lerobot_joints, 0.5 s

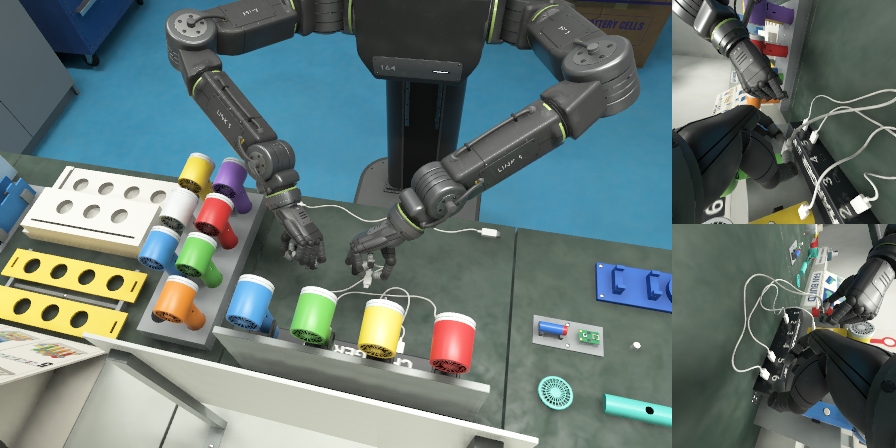R joints 109 45 -119 103 64 -26 -10, 617 -143 900, 62 -18 -76, 27 96 -1, 13, tips 14 21 91, 14 58 92, 6 37 62, -8 33 56, -18 33 50. L joints 112 22 -121 86 103 -19 -42, 639 -5 938, 64 -1 -76, 1 100 -1, 3, tips 15 -28 91, 15 -49 92, 5 -38 52, -9 -36 47, -19 -35 43. Torso joints 607. Base. Camera 1002 109 1701, -51 -21 -83, -24 97 -10
{"right_j1.pos": 109.0, "right_j2.pos": 45.3, "right_j3.pos": -119.4, "right_j4.pos": 102.8, "right_j5.pos": 63.9, "right_j6.pos": -26.2, "right_j7.pos": -9.7, "right_grip.pos": 17, "right_thumb_x.pos": 13.9, "right_thumb_y.pos": 21.3, "right_thumb_z.pos": 90.8, "right_index_x.pos": 14.4, "right_index_y.pos": 57.7, "right_index_z.pos": 91.9, "right_middle_x.pos": 5.6, "right_middle_y.pos": 36.6, "right_middle_z.pos": 62.3, "right_ring_x.pos": -8.1, "right_ring_y.pos": 33.5, "right_ring_z.pos": 55.6, "right_little_x.pos": -18.1, "right_little_y.pos": 32.9, "right_little_z.pos": 49.8, "left_j1.pos": 112.3, "left_j2.pos": 22.3, "left_j3.pos": -120.7, "left_j4.pos": 85.8, "left_j5.pos": 103.2, "left_j6.pos": -18.8, "left_j7.pos": -42.2, "left_grip.pos": 4, "left_thumb_x.pos": 14.7, "left_thumb_y.pos": -27.5, "left_thumb_z.pos": 90.6, "left_index_x.pos": 15.3, "left_index_y.pos": -48.7, "left_index_z.pos": 92.1, "left_middle_x.pos": 5.2, "left_middle_y.pos": -37.6, "left_middle_z.pos": 52.5, "left_ring_x.pos": -8.5, "left_ring_y.pos": -36.0, "left_ring_z.pos": 47.1, "left_little_x.pos": -18.9, "left_little_y.pos": -34.9, "left_little_z.pos": 42.9, "t1.pos": 606.8, "forward.pos": 0.0, "left.pos": 0.0, "turn_left.pos": 0.0}

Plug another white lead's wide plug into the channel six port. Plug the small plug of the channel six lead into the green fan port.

{"right_j1.pos": 107.6, "right_j2.pos": 50.1, "right_j3.pos": -114.0, "right_j4.pos": 124.1, "right_j5.pos": 38.7, "right_j6.pos": -60.0, "right_j7.pos": 31.5, "right_grip.pos": 17, "right_thumb_x.pos": 14.0, "right_thumb_y.pos": 21.2, "right_thumb_z.pos": 90.8, "right_index_x.pos": 14.4, "right_index_y.pos": 57.8, "right_index_z.pos": 91.9, "right_middle_x.pos": 5.6, "right_middle_y.pos": 36.6, "right_middle_z.pos": 61.7, "right_ring_x.pos": -8.1, "right_ring_y.pos": 33.5, "right_ring_z.pos": 55.8, "right_little_x.pos": -18.0, "right_little_y.pos": 32.9, "right_little_z.pos": 49.9, "left_j1.pos": 108.3, "left_j2.pos": 17.4, "left_j3.pos": -117.5, "left_j4.pos": 78.0, "left_j5.pos": 105.3, "left_j6.pos": -20.8, "left_j7.pos": -45.7, "left_grip.pos": 0, "left_thumb_x.pos": 16.0, "left_thumb_y.pos": -39.6, "left_thumb_z.pos": 84.5, "left_index_x.pos": 17.5, "left_index_y.pos": -36.5, "left_index_z.pos": 84.3, "left_middle_x.pos": 5.2, "left_middle_y.pos": -37.6, "left_middle_z.pos": 52.6, "left_ring_x.pos": -8.9, "left_ring_y.pos": -36.6, "left_ring_z.pos": 46.4, "left_little_x.pos": -18.6, "left_little_y.pos": -34.9, "left_little_z.pos": 43.0, "t1.pos": 607.7, "forward.pos": 0.1, "left.pos": 0.0, "turn_left.pos": 0.0}
